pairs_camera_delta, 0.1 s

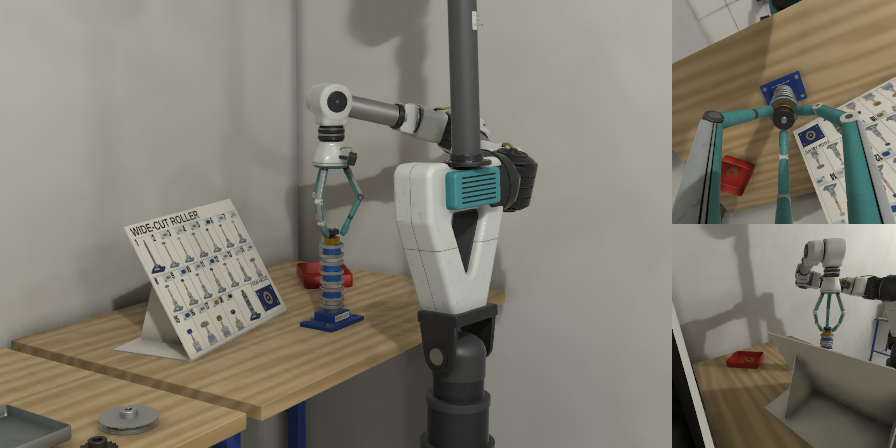R -10 15 2163, 0 98 18, -100 1 -7, 38, tips 0 -25 200, 22 12 199, -22 12 200. Base. Camera 606, 0 -98 -17

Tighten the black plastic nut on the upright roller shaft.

position x=+0 y=+0 z=+0 rotation rx=+0.1 ry=-2.3 rz=-0.5 grip=+1 thumb thumb_x=+0 thumb_y=+1 thumb_z=+0 index index_x=-1 index_y=+0 index_z=+0 middle middle_x=+0 middle_y=+1 middle_z=+0 | base forward=+0 left=+0 turn_left=+0.0
